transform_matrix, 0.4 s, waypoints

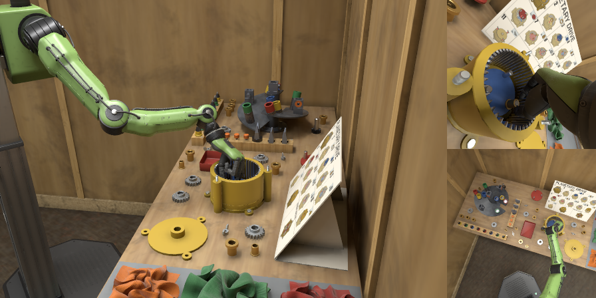R 448 -627 84, -32 -20 -93, 53 -85 0, 10, tips 15 29 125, 15 65 126, 7 43 70, -10 41 63. Base. Camera -228 -1620 782, 50 75 -44, 83 -56 -2
matrix: 0.784 0.533 -0.317 0.448 0.492 -0.846 -0.205 -0.627 -0.378 0.004 -0.926 0.084; gripper: 0.010; thumb: 0.015 0.029 0.125; index: 0.015 0.065 0.126; middle: 0.007 0.043 0.070; ring: -0.010 0.041 0.063
base: 0.000 0.000 0.000

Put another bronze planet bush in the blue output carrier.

matrix: 0.843 0.453 -0.290 0.468 0.420 -0.891 -0.171 -0.598 -0.336 0.022 -0.941 0.155; gripper: 0.011; thumb: 0.016 0.028 0.125; index: 0.015 0.064 0.125; middle: 0.007 0.044 0.074; ring: -0.010 0.040 0.066
base: 0.000 0.000 0.001
